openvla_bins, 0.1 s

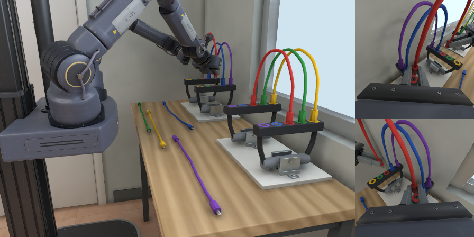R 165 -207 1225, 47 25 84, 84 15 -52, 15. L 119 -268 1420, 74 61 -30, -54 26 -80, 15. Base. Camera 376, -1 -96 -30

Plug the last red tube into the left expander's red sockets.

128 131 129 127 128 129 1 128 131 129 130 127 130 0 128 128 128
